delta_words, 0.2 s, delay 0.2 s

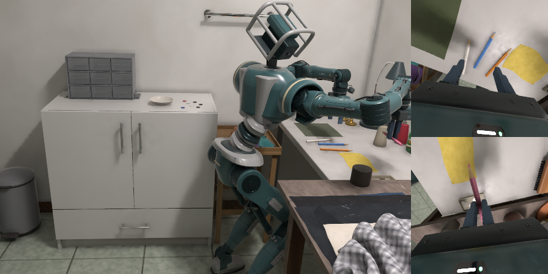R 748 484 1379, 0 100 1, 100 0 5, 12. L 641 525 1717, 0 100 -1, 32 -1 -95, 66. Base. Camera 1416, 1 35 94, 100 -4 0

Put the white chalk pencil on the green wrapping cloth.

R right 0 close 3 L left 29 down 54 away 18 cw 2 close 17 B500500500
